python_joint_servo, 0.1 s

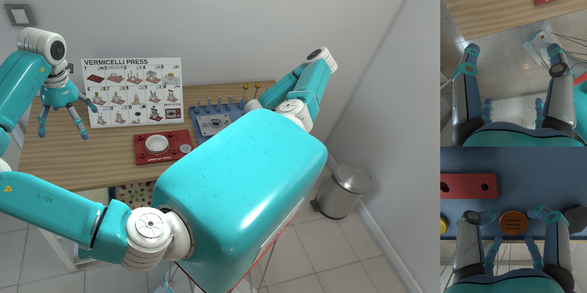R joints 61 94 -107 135 -123 49 52, 241 -405 32, 1 -1 -100, -98 -22 -1, 62, tips 0 -38 123, 38 0 123, 0 38 123, -38 0 123. L joints 98 57 -60 93 -72 109 -28, 448 207 410, 0 0 -100, 0 -100 0, 126, tips 0 73 123, 73 0 123, 0 -73 123, -73 0 123. Torso joints 484. Base. Camera -186 401 973, 39 -56 -73, -73 -67 12
right.servo_j([1.073, 1.635, -1.862, 2.351, -2.139, 0.864, 0.909])
right.gripper.move(0.062)
right.move_thumb(0.000, -0.038, 0.123)
right.move_index(0.038, 0.000, 0.123)
right.move_middle(0.000, 0.038, 0.123)
right.move_ring(-0.038, 0.000, 0.123)
left.servo_j([1.709, 0.987, -1.046, 1.619, -1.253, 1.905, -0.486])
left.gripper.move(0.126)
left.move_thumb(0.000, 0.073, 0.123)
left.move_index(0.073, 0.000, 0.123)
left.move_middle(0.000, -0.073, 0.123)
left.move_ring(-0.073, 0.000, 0.123)
torso.move(0.484)
base.move(0.000, 0.000, 0.000)

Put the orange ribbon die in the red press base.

right.servo_j([1.049, 1.608, -1.864, 2.320, -2.150, 0.843, 0.912])
right.gripper.move(0.053)
right.move_thumb(0.000, -0.033, 0.123)
right.move_index(0.033, 0.000, 0.123)
right.move_middle(0.000, 0.033, 0.123)
right.move_ring(-0.033, 0.000, 0.123)
left.servo_j([1.709, 0.988, -1.045, 1.620, -1.252, 1.905, -0.486])
